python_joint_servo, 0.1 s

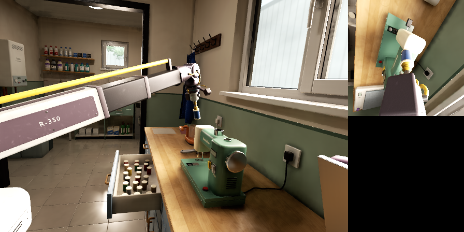R joints 57 106 151 153 0 -86 -96, 498 -684 1203, 18 -28 -94, 60 -73 33, 0. Torso joints 674. Camera -391 -369 1337, 96 -22 -18, -21 -98 6
arm.servo_j([0.992, 1.844, 0.151, 0.153, 0.002, -1.508, -1.673])
arm.gripper.move(0.000)
torso.move(0.674)

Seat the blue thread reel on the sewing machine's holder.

arm.servo_j([1.058, 1.855, 0.167, 0.169, 0.005, -1.675, -1.740])
